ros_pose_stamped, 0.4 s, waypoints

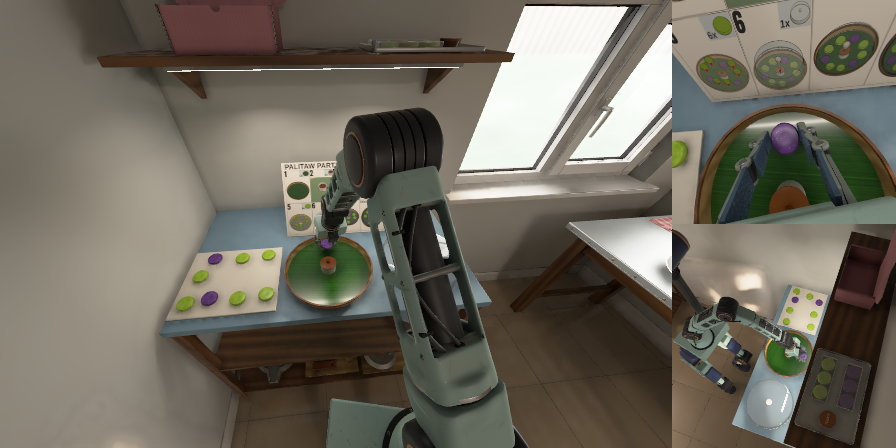R 598 248 53, 39 16 -90, 38 -93 0, 47. Camera 4 144 672, 74 8 -66, 11 -99 0
pose: {position: {x: 0.5976, y: 0.2478, z: 0.0526}, orientation: {x: -0.958, y: -0.187, z: -0.214, w: 0.044}}
gripper: {position: 0.0471}

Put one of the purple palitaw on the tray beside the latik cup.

pose: {position: {x: 0.5978, y: 0.2468, z: 0.0462}, orientation: {x: -0.956, y: -0.193, z: -0.214, w: 0.048}}
gripper: {position: 0.0467}
